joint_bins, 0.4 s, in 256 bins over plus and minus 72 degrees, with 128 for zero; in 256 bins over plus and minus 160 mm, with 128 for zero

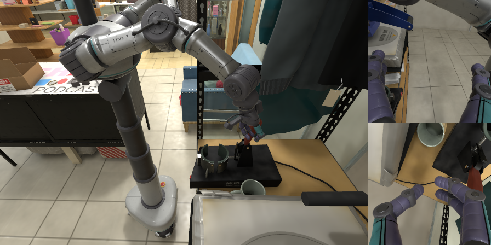R joints 112 -5 -38 64 -127 45 16, 482 -297 319, 32 -7 -94, -49 84 -23, 11, tips 0 -11 94, 8 10 95, -8 10 95. L joints 126 44 59 134 39 -19 -26, 215 -37 494, -14 -97 -21, -99 14 3, 83, tips 0 50 96, 8 -49 97, -8 -49 97. Torso joints 623. Camera 324 -649 685, -6 75 -66, 100 4 -4

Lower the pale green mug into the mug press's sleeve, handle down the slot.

124 131 126 119 127 131 130 63 128 127 128 128 129 128 128 129 128 128 128 128 128 128 128 128 255 128 128 128 128 128 128 128 128 128 128
